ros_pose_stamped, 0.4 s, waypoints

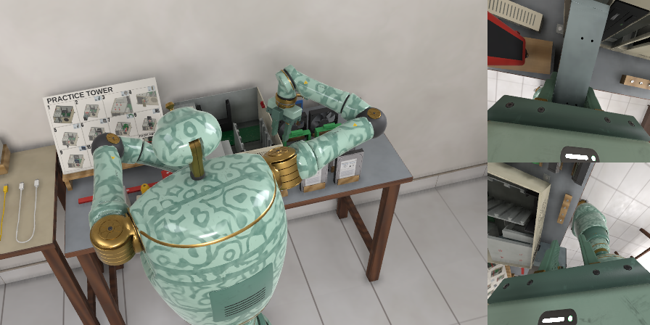R 323 -389 1081, -6 20 -98, -94 -33 -1, 38. L 370 -93 898, 33 -9 -94, -25 -97 0, 41. Base. Camera -793 260 2238, 65 -29 -70, -46 -88 -6
right_pose: {position: {x: 0.3232, y: -0.3886, z: 1.0807}, orientation: {x: -0.812, y: 0.574, z: 0.081, w: 0.064}}
right_gripper: {position: 0.0377}
left_pose: {position: {x: 0.3703, y: -0.0926, z: 0.8981}, orientation: {x: 0.977, y: -0.125, z: 0.171, w: 0.024}}
left_gripper: {position: 0.0412}
base: {forward: 0.0000, left: 0.0000, turn_left: 0.000}

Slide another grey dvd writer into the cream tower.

right_pose: {position: {x: 0.3227, y: -0.3886, z: 1.0809}, orientation: {x: -0.812, y: 0.574, z: 0.081, w: 0.064}}
left_pose: {position: {x: 0.3851, y: -0.0962, z: 0.9001}, orientation: {x: 0.976, y: -0.125, z: 0.177, w: 0.023}}
left_gripper: {position: 0.0312}
base: {forward: 0.0000, left: -0.0001, turn_left: 0.000}
